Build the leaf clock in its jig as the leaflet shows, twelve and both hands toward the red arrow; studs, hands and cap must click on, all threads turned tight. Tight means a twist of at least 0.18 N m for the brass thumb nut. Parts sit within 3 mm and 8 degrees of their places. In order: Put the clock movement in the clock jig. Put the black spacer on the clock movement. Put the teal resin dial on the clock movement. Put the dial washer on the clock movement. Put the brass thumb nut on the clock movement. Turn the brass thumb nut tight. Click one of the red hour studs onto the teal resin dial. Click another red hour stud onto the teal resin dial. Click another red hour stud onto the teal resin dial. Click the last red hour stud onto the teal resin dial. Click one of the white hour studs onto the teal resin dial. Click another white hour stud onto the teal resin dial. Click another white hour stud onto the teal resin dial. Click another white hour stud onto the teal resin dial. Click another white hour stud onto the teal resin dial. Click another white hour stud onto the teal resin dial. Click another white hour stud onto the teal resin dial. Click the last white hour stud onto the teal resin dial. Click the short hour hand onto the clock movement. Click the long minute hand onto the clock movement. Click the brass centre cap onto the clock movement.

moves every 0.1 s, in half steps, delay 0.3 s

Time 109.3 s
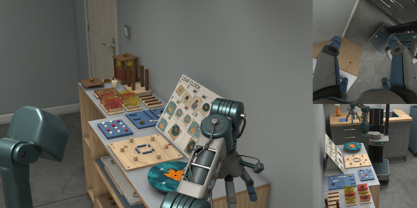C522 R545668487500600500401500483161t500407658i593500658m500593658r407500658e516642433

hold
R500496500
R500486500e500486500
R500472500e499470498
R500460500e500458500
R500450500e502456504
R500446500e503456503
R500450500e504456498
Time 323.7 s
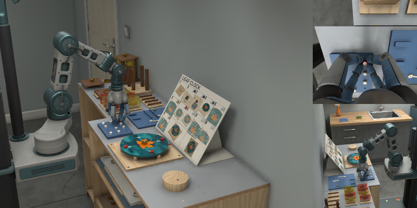C522 R450714725500600500594500465020t500481658i520500657m500520657r480500658e398609696

Rt500506500i496500500r505500500
Rt500506500i495500500m500495500r505500500
Rt500501500m500499500r505500500
Ri498500500r501500499
Rt500504498i496500498m500494497r505500497
Rt500507496i493500495m500491495r508500495
R500498500i493500496
R501480498t500506497
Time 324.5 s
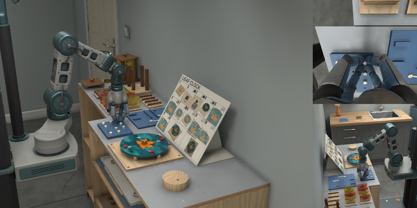C522 R450714725500600500594500465011t500485658i515500658m500516658r486500658e398609696

R504460495
R508450484
R516452469
R526462448
R535474428
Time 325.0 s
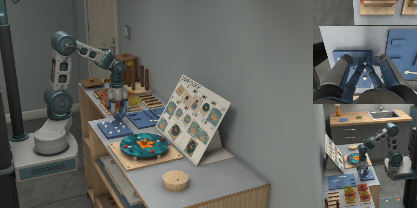C522 R451708725500600500594500465009t500487657i514500657m500515657r486500657e396608694

R543488413
R545498406
R546500404
R546500404
R548500405
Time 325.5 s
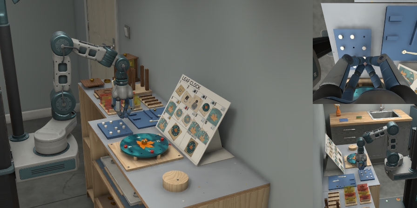C522 R459701707500600501594500465009t500487657i514500657m500515657r486500657e395607689

R548502405
R544504410
R538506420
R526510446
R515514471
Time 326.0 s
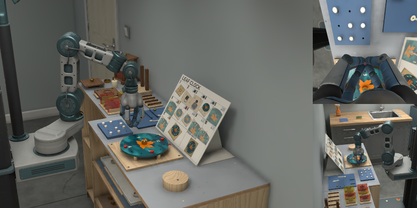C522 R472701681500600501594501465009t500487657i514500657m500515657r486500657e405607685

R504510489
R501504496
hold
hold
R499510502
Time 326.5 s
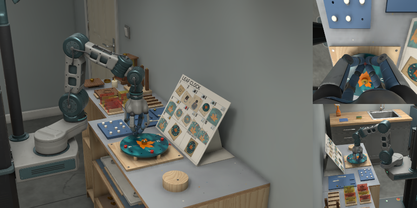C522 R477704671500600500594500465009t500487657i514500657m500515657r486500657e413608681

R499518504
R499514502
hold
hold
Rt500504498i495500497m500494497r505500497
Rt500501499i498500499m500498499r502500499
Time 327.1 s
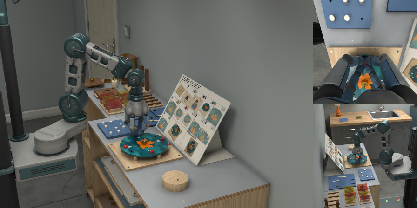C522 R477706671500600500594500465009t500487657i514500657m500515657r486500657e414608681

Rt500499500i501500500m500501500r499500500
Rt500497500i503500500m500503500r497500500
Rt500497500i503500500m500503500r497500500
hold
Rt500498500i501500500m500501500
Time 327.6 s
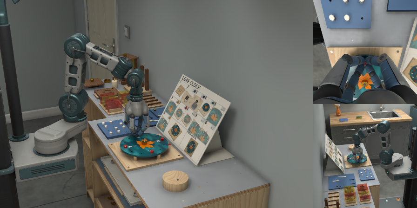C522 R477706671500600500594500465010t500486657i515500657m500515657r486500657e414608681

R500496500
R500494500
R500494500
hold
Rr499500500
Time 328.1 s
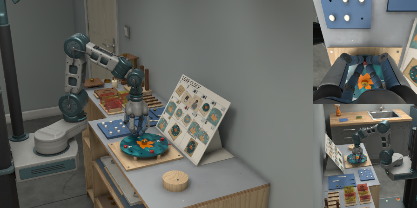C522 R477706671500600500594500465017t500482657i517500657m500518657r483500657e413608681

Rt500505500i496500501m500495500r505500500
hold
Rt500505500m500495500
Rt500505500i495500500m500495500r505500500
Rt500505500i494500500m500495500r505500500
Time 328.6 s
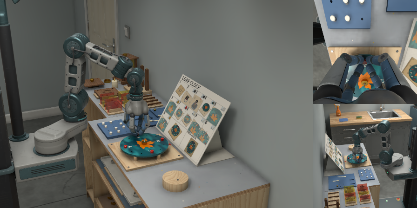C522 R477705671500600500594500465013t500484658i516500657m500516658r484500657e413608681

Rt500505500i494500500m500495500r505500500
Rt500501499i493500499m500499499r501500499
R500500500t500504498i494500497m500495497r505500497
Rt500507496i490500494m500490495r510500495
Rm500490495r510500495
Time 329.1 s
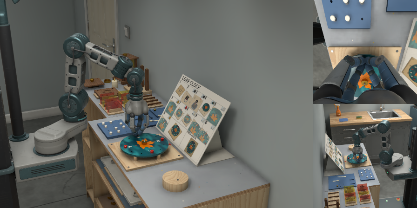C522 R477705671500600500594500465004t500489659i512500659m500512659r488500659e413608681

R500502500
R500508500
R500512500
R500516500
R500522500
hold
Rt500505498i493500497m500493497r507500497
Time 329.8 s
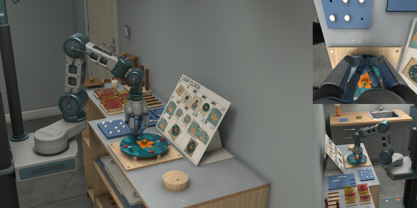C522 R477706671500600500594500465002t500490658i511500658m500511658r489500658e413608681

R500510500t500501499i498500499m500498499r502500499
R500502500t500499500i501500500m500501500r499500500
R500506500t500497500i503500500m500503500r497500500
R500510500t500493500i507500500m500506500r494500500
Rt500493500
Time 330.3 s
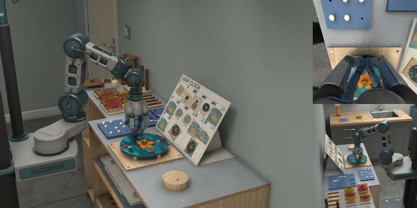C522 R477706671500600500594500465002t500490658i511500658m500511658r489500658e413608681

Rt500494500i506500500m500505500r494500500
hold
Rt500500499i501500500m500501500r499500500
Rt500505500i494500500m500495500r505500500
Rr505500500
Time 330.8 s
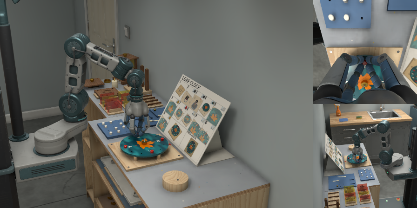C522 R477707671500600500594500465016t500482658i517500658m500517658r483500658e414608681

Rm500495500r505500500
Rt500505500i496500500m500499500r501500500
R500502500t500503498i494500497m500495497r505500497
Rt500505496i490500494m500490494r510500494e499504508
Rt500507495i486500492m500486492r514500492
Ri487500493m500487493r513500493
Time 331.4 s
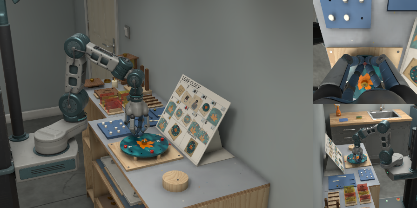C522 R477707671500600500594500465011t500486658i514500659m500515658r484500658e414608681

R500498500r512500494
R500496500m500488494
R500494500
R500490500
R500488500
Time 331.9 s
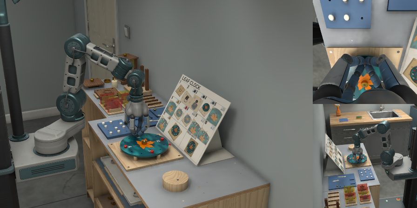C522 R477707671500600500594500465008t500487656i513500658m500514657r486500657e414608682

R499486502
R499488502
Rt500503499i493500496m500494497r506500497
Rt500503499i492500496m500493497r507500497
Rt500501502i497500501m500498502r501500502
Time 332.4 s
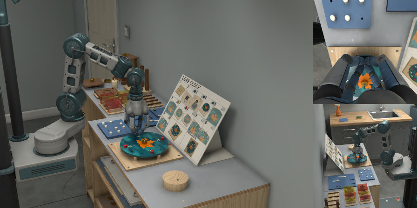C522 R477705671500600500594500465004t500489656i510500657m500511656r488500656e413608682

hold
Rt500503501i496500500m500496501r503500501
Rt500505500i494500499m500494499r506500499
R497496503t500492500i509500499m500508499r492500499
R488490510t500490499i509500498
R471488528t500491499m500508498
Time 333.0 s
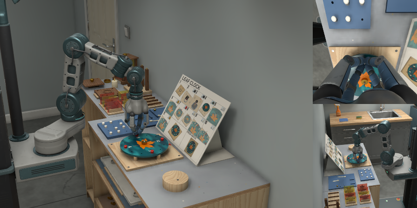C522 R477704671500600500594500465004t500489658i511500659m500512659r488500659e412608682

R453492547t500496499
R439498561r499500500
R429504570
R431510566
R441518557
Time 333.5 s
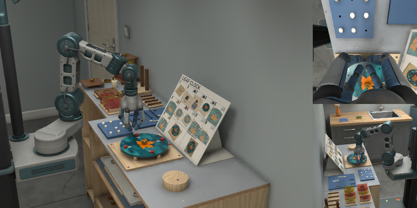C522 R469702679500600500594500465021t500480657i520500657m500519657r480500658e405607685

R457526542
R476532523
R490528509
hold
hold
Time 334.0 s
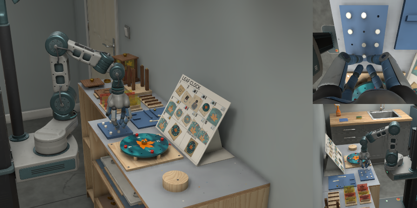C522 R454707693500600500594500465021t500480657i520500657m500520657r480500658e391607687

hold
R501500498
hold
R501502498
hold
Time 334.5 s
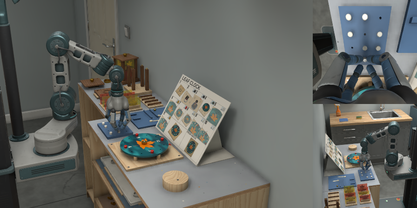C522 R453709694500600500594500465021t500480657i520500657m500520657r480500658e392607688

R501500498
hold
hold
R500510500
R499518502
R501520503
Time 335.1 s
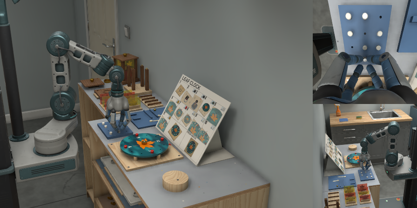C522 R454710694500600500594500465021t500480657i520500657m500520657r480500658e392607688

R500518500
R500512500
hold
hold
Rt500504500i495500500m500495500r505500500
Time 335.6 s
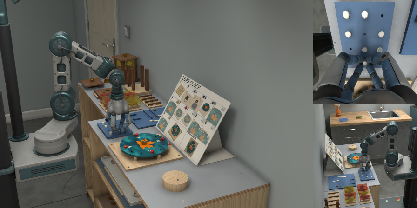C522 R454714694500600500594500465021t500480657i520500657m500520657r480500658e395607688

hold
Rt500504500r505500500
Rt500504500i495500500m500495500r505500500
Rt500504500i495500500m500495500r505500500
Rt500504500i499500500m500498500r501500500
Rt500502499i496500498m500496498r505500498
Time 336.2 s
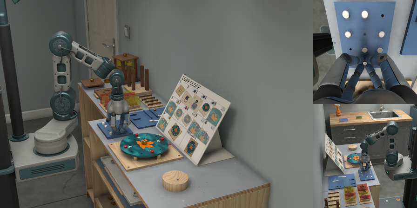C522 R454714694500600500594500465012t500484657i516500658m500515657r485500658e395607688

Rt500504497i492500495m500492495r509500495
R501498498i491500495
R501482498i492500496
R503462497
R513450488
R527450478
R545464464
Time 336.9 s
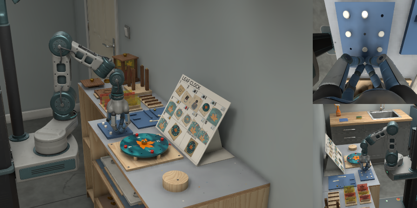C522 R454712694500600500594500465009t500486657i514500657m500514657r486500658e394607688

R559476451
R571488441
R577496435
R581500432
R581500430
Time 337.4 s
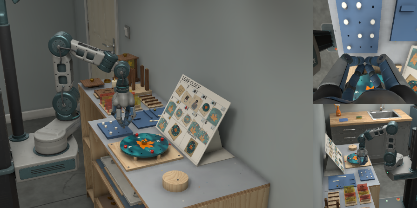C522 R461702688500600500594500465009t500486657i514500657m500514657r486500658e396607686

R581500430
R581500430
R581500432
R580502434
R574504438
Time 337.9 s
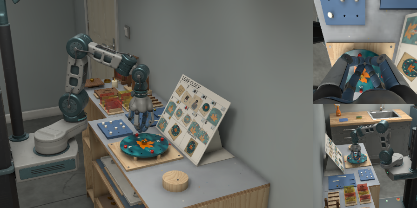C522 R484701668499600500594501465009t500486657i514500657m500514657r486500658e419609680

R566506443
R544512461
R525516479
R509510493
hold
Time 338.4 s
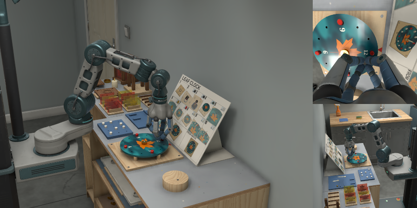C522 R505702651499600500594501465009t500486657i514500657m500514657r486500658e439613669

hold
hold
hold
hold
R499500502
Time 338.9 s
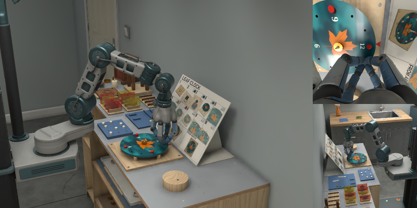C522 R508704648500600500594500465009t500486657i514500657m500514657r486500658e443614667

hold
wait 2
R500508500
R499516502
R499514502
hold
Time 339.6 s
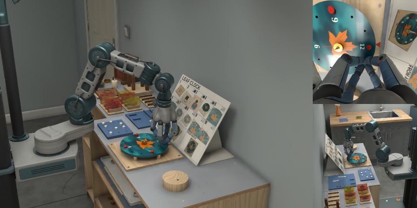C522 R508704649500600500594500465009t500486657i514500657m500514657r486500658e442614667

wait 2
Rt500502499i496500498m500497498r504500498
Rt500500501i501500500m500501500r501500500
Rt500498500i502500500m500502500r498500500
Rt500497500i502500500m500502500r497500500
hold
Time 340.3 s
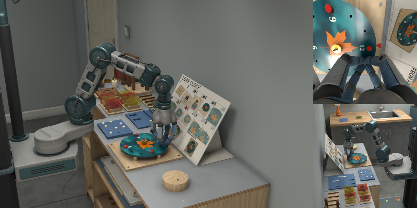C522 R508706649500600500594500465010t500486657i514500657m500514657r486500658e443615667

Rt500499500i501500500
R500498500i501500500m500502500r498500500
R500494500i501500500
R500492500i501500500
Rt500499500
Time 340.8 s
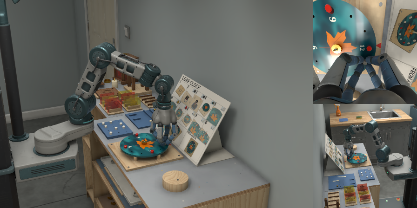C522 R508706649500600500594500465015t500483657i517500658m500516657r483500658e443615667

hold
Rt500504500i495500500m500496500r506500499
hold
Ri495500500m500495500r506500500
Rt500504500i495500500m500495500r505500500
Rt500504500i495500500m500495500r505500500
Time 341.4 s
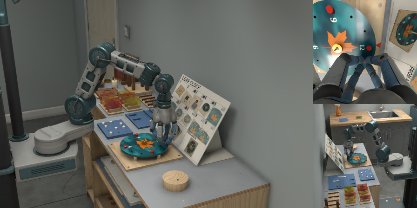C522 R508705649500600500594500465014t500484657i516500658m500516657r484500658e443615668

Rt500504500i494500500m500495500r505500500
Rt500505500i498500499m500494499r502500499
Rt500506500m500493499r501500499
R501500498t500503498i494500497m500495497r505500497
Rt500505496i489500495m500491495r511500495
R500502500t500506496i488500495m500490494r512500495
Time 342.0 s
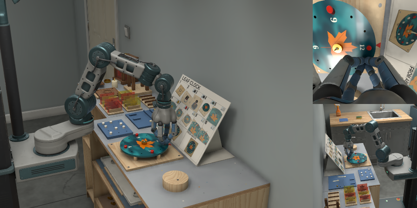C522 R508705649500600500594500465005t500488658i511500659m500512659r489500659e443614668

R500508500i488500495e500506506
R500512500t500506497r511500495
R499518502
R500522500
R500522500
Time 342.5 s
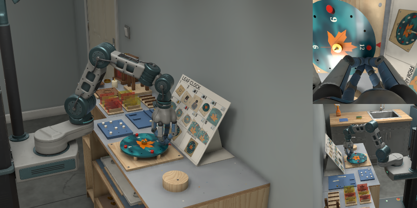C522 R508705649500600500594500465003t500489658i511500659m500511658r489500658e443615668

R500520500t500505498i492500496m500493496r508500496
R500510500t500502500i497500499m500498499r503500499
R500502500t500499500i501500500m500501500r499500500
R500506500t500497500i503500500m500503500r497500500
R500510500t500495500i505500500m500505500r495500500
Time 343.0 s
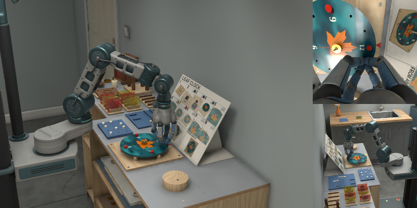C522 R508706649501600500594499465003t500489658i510500659m500511658r490500658e443615668

R500510500t500494499i508500499m500506499r493500499
Ri508500499m500504499r493500499
Ri508500499
Ri502500499r499500499
Rt500504500i495500500m500495500r505500500
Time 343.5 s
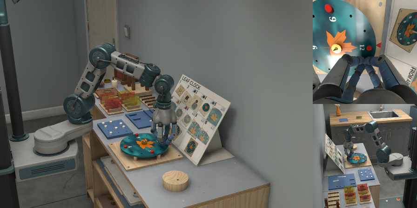C522 R508706649500600500594500465012t500484658i514500658m500516658r485500658e443615668

Ri496500500r505500500
Rt500505500i496500500m500495500
Rt500499500i495500500r505500500
Rt500499500m500500499r505500500
Ri495500500r501500500
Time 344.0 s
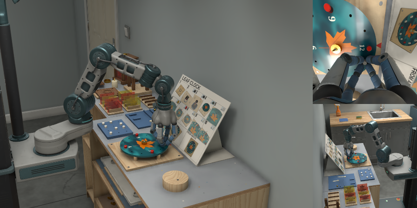C522 R508707649500600500594500465012t500484657i517500657m500515658r484500657e443616668

Rt500504498i497500497m500494497r504500497
Rt500508497i492500495m500489495r509500494
Rt500508497i490500494m500487495r512500494
R500498500t500506498i492500496m500491496r509500496
R500494500m500491496
R500492500t500504498i494500497m500492496r507500496
R500490500t500504498
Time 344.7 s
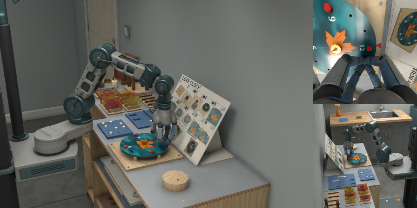C522 R508707649500600500594500465008t500486657i514500657m500513657r487500657e443615668

R500490500m500493497r506500497
R500488500t500504498i495500497m500492496r507500496
Rt500502501i498500502m500497501r502500501
R500498500m500497501
Rt500503501m500496500r503500501
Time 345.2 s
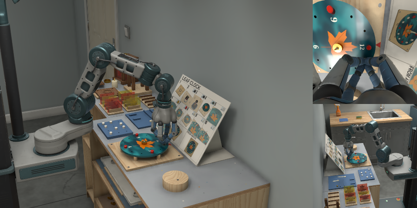C522 R508704649500600500594500465003t500488656i511500656m500511657r489500656e442615668

Rt500506500i494500500m500494499r506500500
R497498501t500496499i504500499m500505498r496500499
R492486505t500490500i508500499m500509499r492500499
R480474514m500508498r492500498
R455472530t500495499
R430480545t500499499
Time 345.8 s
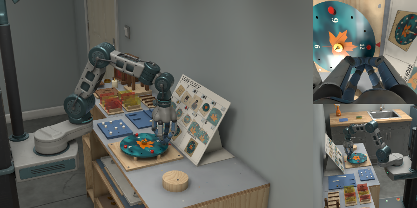C522 R508704649500600500594500465004t500488659i512500659m500512659r488500659e442615668

R416490554m500501500
R410498558
R408500560
R408500560
R408500560
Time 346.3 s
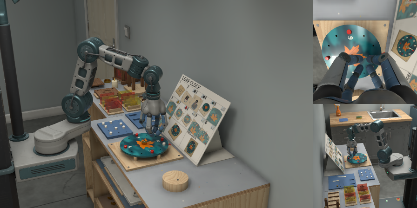C522 R494698658501600500594500465020t500480657i519500658m500519657r480500657e427610675

R409500560
R409500560
R410500558
R416504554
R424512549
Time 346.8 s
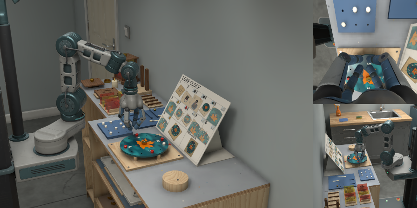C522 R469699674501600500594499465021t500480657i520500658m500519657r480500657e402607685

R441526538
R455538528
R475544516e500496506
R491540507e514494507
R497526501e513498505
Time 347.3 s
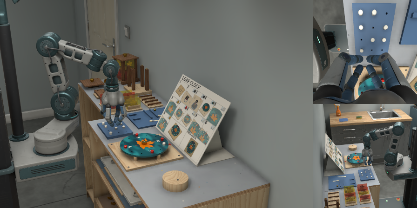C522 R448701688500600500594499465021t500480657i520500658m500519657r480500657e381608687

Re504498501
R498500499
hold
R500502500
R500510500
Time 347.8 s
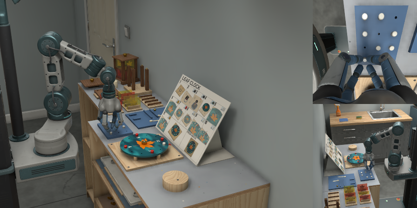C522 R444710690500600500594500465021t500480657i520500658m500519657r480500657e382607688

R502518501
R502520501
R500518500
R500512500
hold
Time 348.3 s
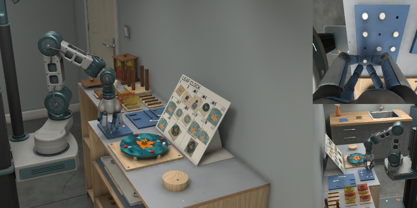C522 R444712690500600500594500465021t500480657i520500658m500519657r480500657e384607688

Ri501500500
Rt500505500i495500500m500495500r505500500
hold
Rt500505500m500495500
Rt500505500i495500500m500495500r505500500
Rt500503500i495500500m500495500r505500500
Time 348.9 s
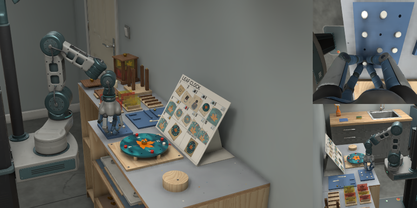C522 R444714690500600500594500465020t500481657i519500658m500519657r481500657e385607688

Rt500502499i497500499m500497499r502500499
Rt500504497i493500496m500493496r507500496
Rt500505497i492500495m500492495r508500495
R498498499
R501480498r507500496
R503456497
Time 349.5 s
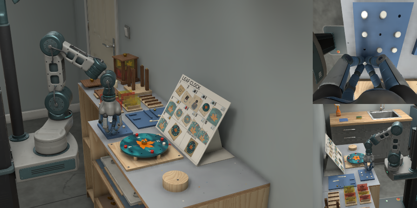C522 R445714690500600500594500465010t500486658i514500658m500514658r485500658e385607688

R512440490
R522434480
R535446470
R544462461
R557480451
